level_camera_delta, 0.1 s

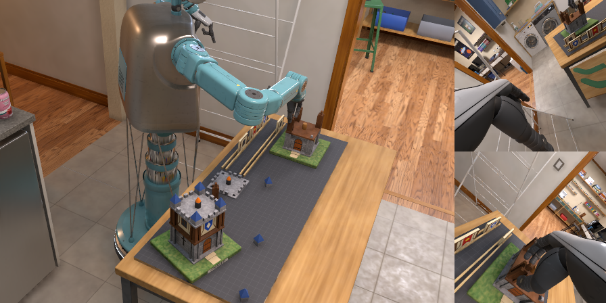R 318 886 1530, -1 100 1, 46 0 89, 33, tips 15 23 124, 24 71 125, 7 70 125. L -53 825 2112, 0 100 0, -100 0 7, 64, tips 15 8 124, 15 -100 126, 6 -43 74. Base. Camera 1059, 4 57 82, 100 -7 0

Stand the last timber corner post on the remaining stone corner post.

R490467488499498499499t500500500i500499500m500500500 L500500500500500500499t500499500i500498500m500500500
